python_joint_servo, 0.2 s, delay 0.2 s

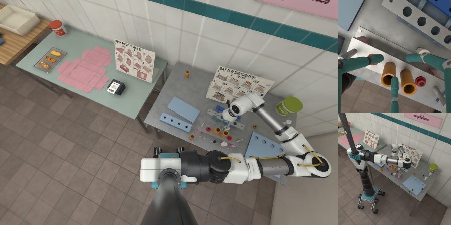R joints 62 94 -64 126 -91 87 -30, 311 -375 181, 0 0 -100, -46 -89 0, 48, tips 0 -30 200, 27 15 199, -26 15 199. Torso joints 445. Base. Head 0 69. Camera 33 -11 1095, 36 1 -93, 0 -100 -1
arm.servo_j([1.076, 1.642, -1.121, 2.202, -1.580, 1.514, -0.522])
arm.gripper.move(0.048)
arm.move_thumb(0.000, -0.030, 0.200)
arm.move_index(0.027, 0.015, 0.199)
arm.move_middle(-0.026, 0.015, 0.199)
torso.move(0.445)
base.move(0.000, 0.000, 0.000)
head.move(0.000, 1.198)

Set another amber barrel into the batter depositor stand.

arm.servo_j([1.052, 1.405, -1.110, 1.850, -1.674, 1.540, -0.663])
arm.move_index(0.026, 0.015, 0.199)
